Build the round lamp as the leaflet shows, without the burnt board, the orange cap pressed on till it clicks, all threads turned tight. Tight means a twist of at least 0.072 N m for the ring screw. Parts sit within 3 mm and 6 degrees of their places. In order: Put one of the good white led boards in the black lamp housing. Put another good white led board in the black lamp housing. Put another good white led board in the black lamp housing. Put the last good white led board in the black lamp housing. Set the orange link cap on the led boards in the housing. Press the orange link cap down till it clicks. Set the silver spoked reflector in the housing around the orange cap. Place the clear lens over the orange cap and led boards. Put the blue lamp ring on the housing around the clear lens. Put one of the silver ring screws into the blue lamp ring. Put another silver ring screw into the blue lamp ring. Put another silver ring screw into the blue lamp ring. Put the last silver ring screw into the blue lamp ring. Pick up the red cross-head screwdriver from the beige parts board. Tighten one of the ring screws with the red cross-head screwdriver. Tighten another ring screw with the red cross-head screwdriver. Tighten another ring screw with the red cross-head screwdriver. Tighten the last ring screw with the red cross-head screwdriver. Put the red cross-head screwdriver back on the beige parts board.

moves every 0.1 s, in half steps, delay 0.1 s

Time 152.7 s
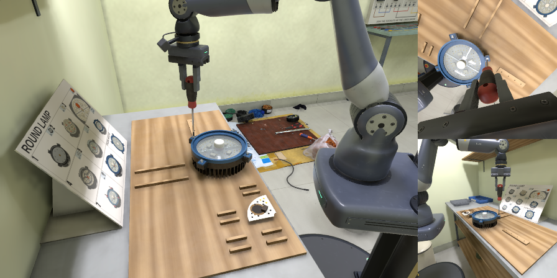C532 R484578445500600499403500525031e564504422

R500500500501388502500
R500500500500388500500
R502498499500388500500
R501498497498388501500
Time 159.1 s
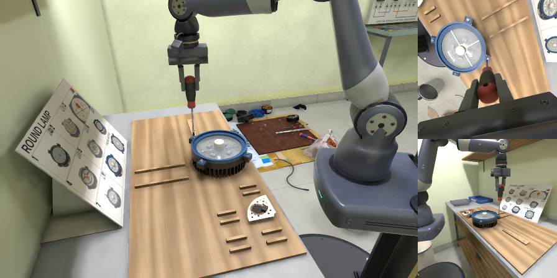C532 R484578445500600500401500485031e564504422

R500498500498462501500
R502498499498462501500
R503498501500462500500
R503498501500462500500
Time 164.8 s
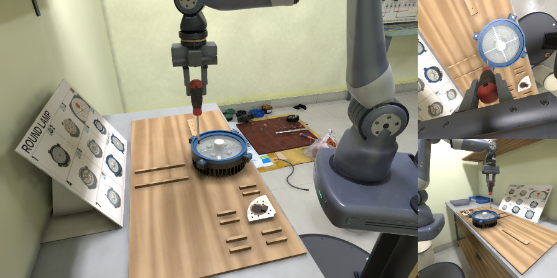C532 R490572421500600500597500525031e574498412

R508502476501420502500
R510504475500418500500
R510504475500420500500
R508506476500422500500
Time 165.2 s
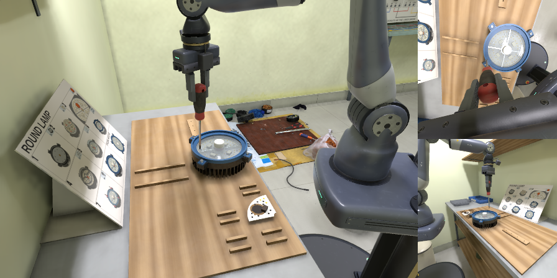C532 R492573415500600500566500575031e576497411

R507508477500426500500
R506510484498446501500
R505512490498468501500
R503508498500486500500
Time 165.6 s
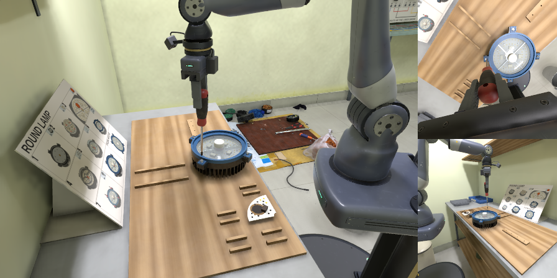C532 R493576411500600500525500597031e576497410

hold
R501498502
R501498502500500500500
hold
R500502500
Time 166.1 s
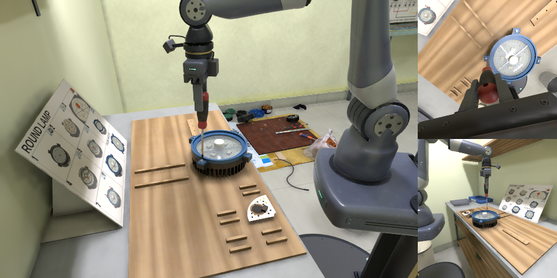C532 R493576410500600500521500598031e576497409

R499506498
R499512498
R502514499500508500500
R503508501500546500500
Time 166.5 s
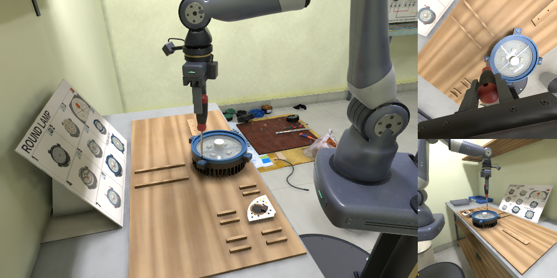C532 R493578410500600500524500597031e575498409

R502506499500586500500
R502504499499608498500
R499504498500612500500
R499504498500612500500
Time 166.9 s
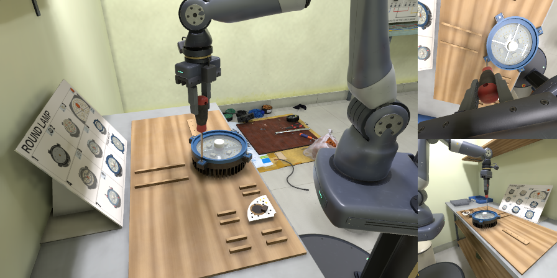C532 R493579410500600500582500557031e575498409

R499504498500612500500
R500504500498614501500
R498504501498612501500
R498504501497612499500
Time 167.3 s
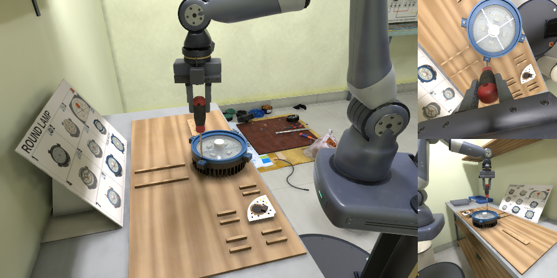C532 R492579409500600500598500478031e575498409

R497504502499614498500
R498504501500612500500
R498504501500612500500
R499504503500612500500
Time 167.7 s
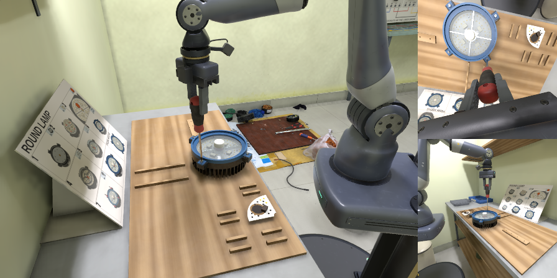C532 R491579409500600500549500413031e574498409

R500504504498612501500
R500504504498614501500
R500504504500614500500
R502504503500614500500
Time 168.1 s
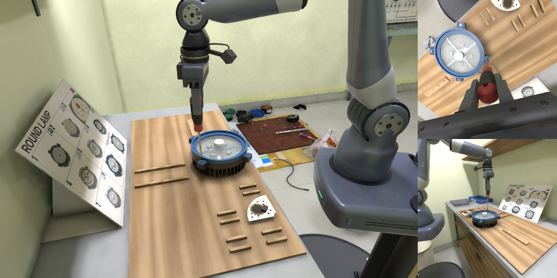C532 R491579410500600500468500405031e573498409

R502504503500612500500
R502504503500614500500
R504504502500612500500
R504504502500612500500
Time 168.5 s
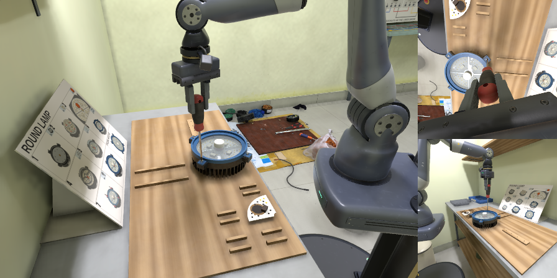C532 R491579411500600500409500459031e574498410

R504504502500614500500
R504504502500614500500
R506504501500612500500
R506504501500614500500
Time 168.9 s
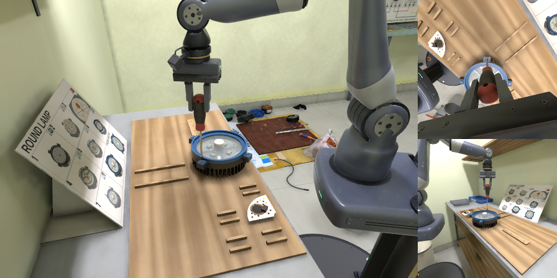C532 R492579411500600500409500541031e574498410

R504504500500614500500
R504504500500612500500
R503502498500604500500
R502496499500558500500
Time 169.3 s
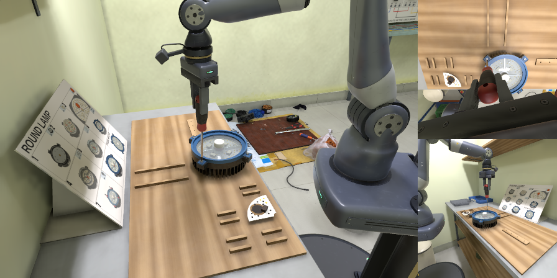C532 R493579411500600500466500594031e575498410

R501490502500504500500
R501490502500448500500
R501494502500408500500
R499498503500390500500
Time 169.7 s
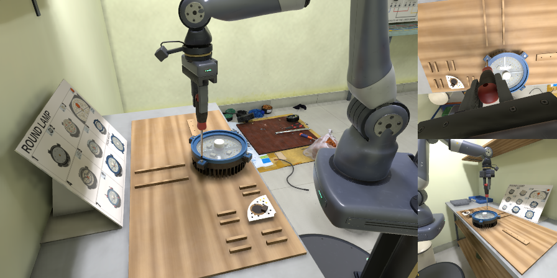C532 R492578410500600500440500580031e575498409

R499498503500388500500
R499498503500388500500
R498498501500388500500
R498500501500386500500
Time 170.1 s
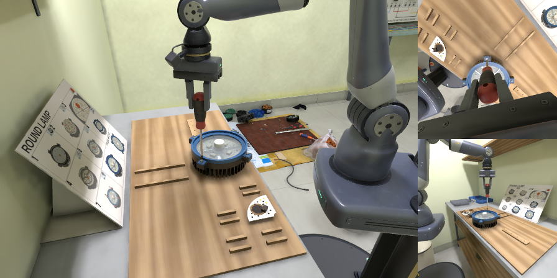C532 R492577411500600500400500509031e575498410

R500500500500388500500
R499498498498386501500
R499498498498388501500
R500498500500388500500
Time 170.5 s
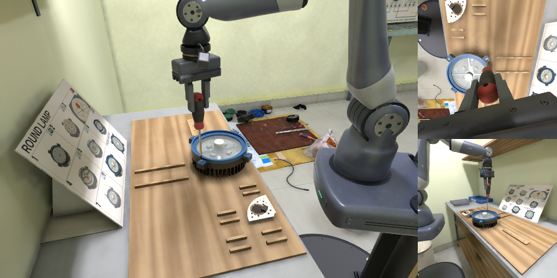C532 R491578410500600500427500432031e574498410

R502500499500386500500
R501500497500386500500
R501498497501388502500
R503498498501388502500
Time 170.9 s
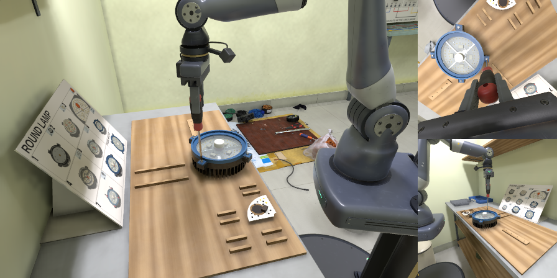C532 R491578410500600500502500400031e574498409

R504498500500386500500
R504498500500388500500
R504498500500388500500
R504498500500388500500
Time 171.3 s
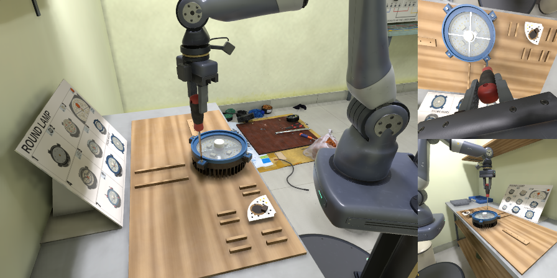C532 R492578409500600500576500435031e574498409

R504498500500388500500
R504498500500386500500
R506500501501394502500
R504506502498434501500
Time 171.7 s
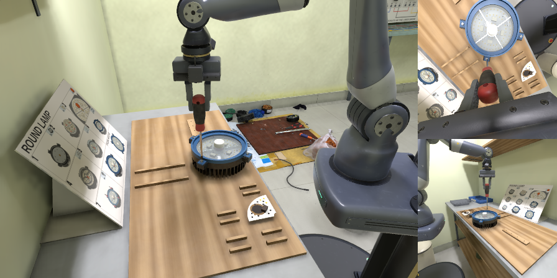C532 R492578409500600500599500512031e575498409

R501512502498476501500
R501510502500496500500
hold
hold
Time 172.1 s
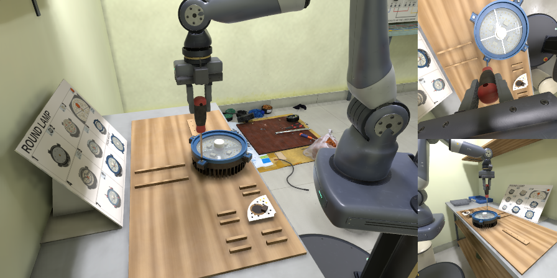C532 R492579409500600500597500523031e575498409

R500504500500548500500
R498502501500596500500
R498502501500614500500
R497502502500618500500
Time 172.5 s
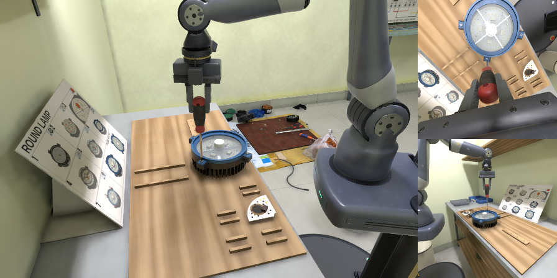C532 R492579409500600500595500469031e575498409

R498502504500618500500
R498502504500616500500
R499502503500616500500
R500502504500618500500
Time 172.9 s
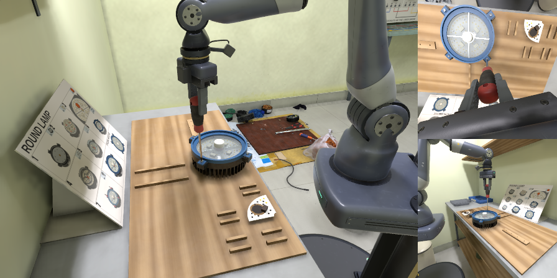C532 R491579410500600500538500408031e574498409

R500502504500616500500
R500502504500618500500
R502502503500618500500
R503502505500616500500
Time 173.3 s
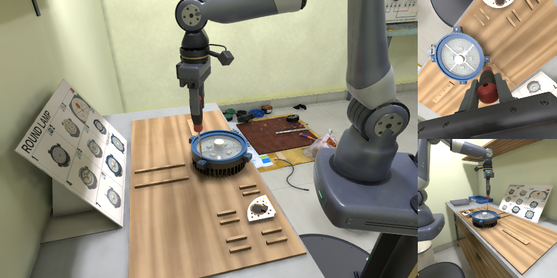C532 R491579410500600500455500411031e573498409

R505502504500618500500
R505502504500618500500
R504502502500616500500
R504502502500618500500
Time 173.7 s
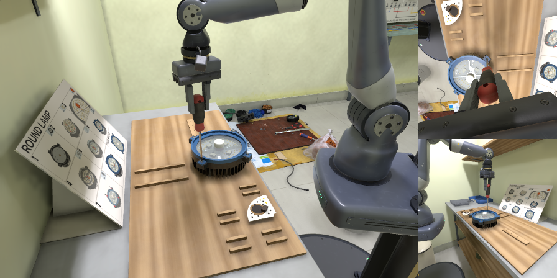C532 R492579411500600500403500475031e574498410

R506502501500618500500
R506502501500616500500
R504502500500618500500
R504502500500618500500
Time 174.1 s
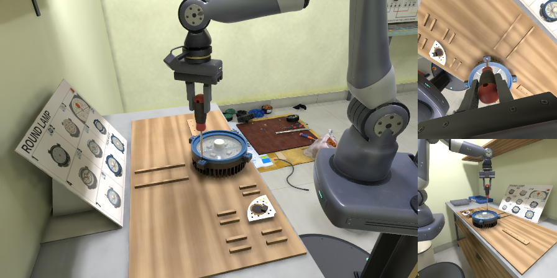C532 R492579411500600500418500557031e575498410

R503502498500616500500
R502502499500606500500
R502496499500562500500
R501490502500506500500
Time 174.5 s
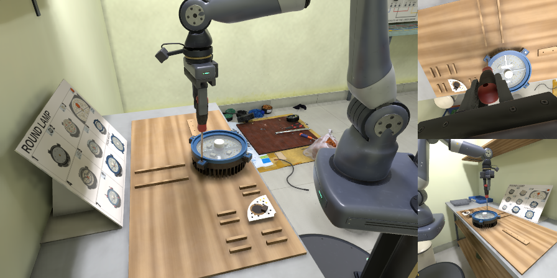C532 R493579410500600500473500596031e575498409

R501488502500448500500
R500494504500408500500
R499498503500392500500
R499498503498388501500
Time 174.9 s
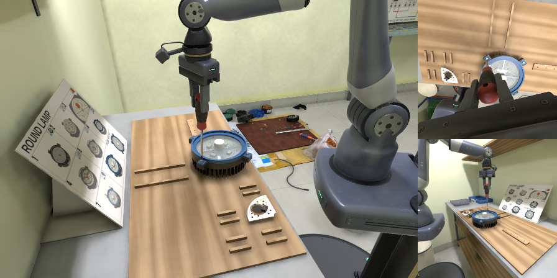C532 R492578411500600500426500567031e575498410

R498498501498386501500
R498498501500386500500
R498500501500386500500
R500500500500386500500
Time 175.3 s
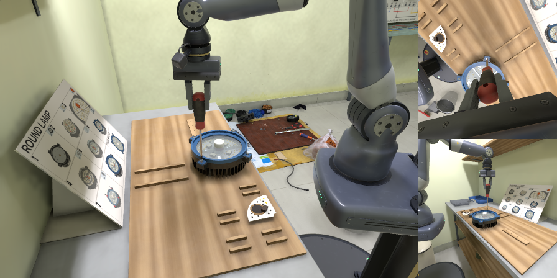C532 R492578411500600500401500488031e574498410

R500498500500388500500
R499498498500386500500
R499498498500388500500
R502498499501388502500
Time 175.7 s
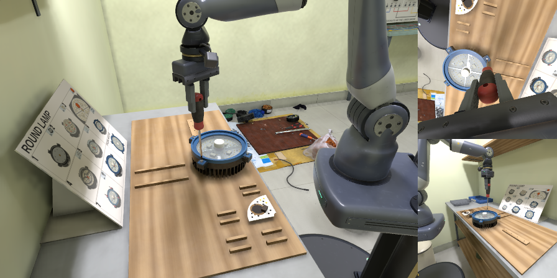C532 R491578410500600500443500418031e574498409

R502498499499388503500
R502498499500386500500
R502500499500388500500
R503500498500388500500
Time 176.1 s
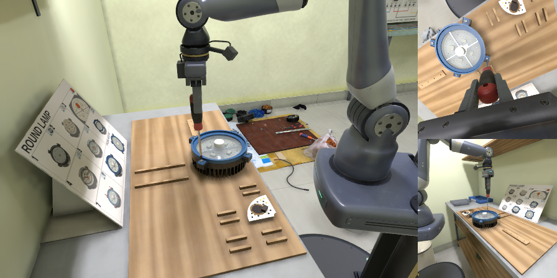C532 R491578410500600500524500403031e574498409

R504498500500388500500
R504498500500388500500
R504498500500388500500
R504498500500386500500
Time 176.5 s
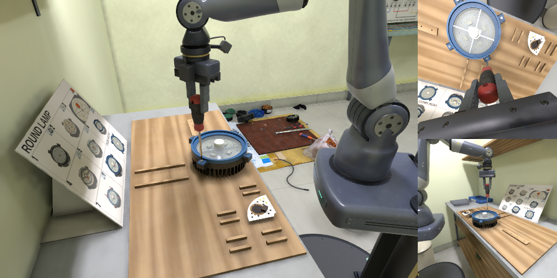C532 R492578409500600500588500453031e574498409

R504498500501386502500
R506500501501394502500
R504506502500436500500
R501510502500478500500
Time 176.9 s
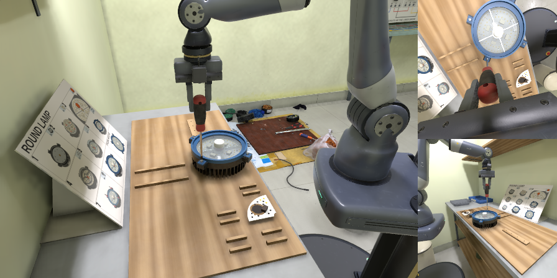C532 R492578409500600501598500520031e575498409

R500508500
R503504501500500500500
hold
R501502502
